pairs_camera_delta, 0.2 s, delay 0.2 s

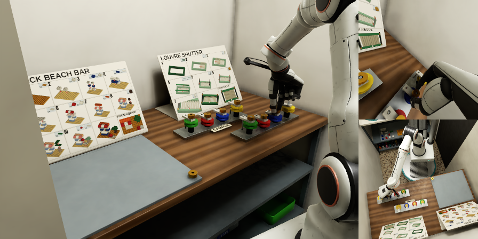R 404 -47 1148, 1 91 41, 66 -32 68, 14, tips 22 42 176, 22 91 177, 9 63 99, -14 59 88, -31 58 80. Base. Camera 1330, -1 -91 -41

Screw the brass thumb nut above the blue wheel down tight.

position x=+0 y=+0 z=+0 grip=-12 thumb thumb_x=-20 thumb_y=+9 thumb_z=+0 index index_x=+18 index_y=-8 index_z=+0 middle middle_x=+0 middle_y=+0 middle_z=+0 ring ring_x=+0 ring_y=+0 ring_z=+0 little little_x=+0 little_y=+0 little_z=+0 | base forward=+0 left=+0 turn_left=+0.0
